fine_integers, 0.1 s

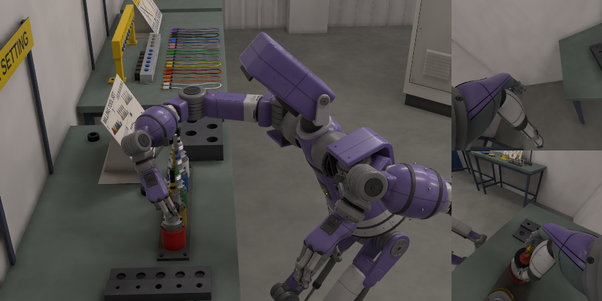R 487 -154 156, -37 -10 -92, 19 97 -18, 44, tips 15 18 124, 24 76 125, 6 77 125, -10 41 57. L 335 429 322, 0 0 -100, -99 -17 0, 96, tips 15 12 123, 21 -106 124, 4 -106 125, -13 -107 122. Base. Camera 923 1281 1217, -34 -79 -50, -91 40 -1
48687,-15360,15641,-3092,-27483,2055,4354,1499,1813,12444,2395,7592,12524,629,7742,12504,-995,4130,5714,33452,42896,32242,-24006,20241,-68,9600,1511,1201,12308,2107,-10567,12423,400,-10621,12529,-1251,-10690,12154,0,0,0

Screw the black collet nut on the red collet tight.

48770,-15621,15540,-8798,-26041,906,2855,1789,3807,12042,2249,6497,12333,628,6686,12299,-992,4113,5718,33472,42886,32219,-24009,20231,-51,9600,1511,1201,12308,2107,-10565,12424,400,-10619,12530,-1251,-10690,12154,6,-6,0
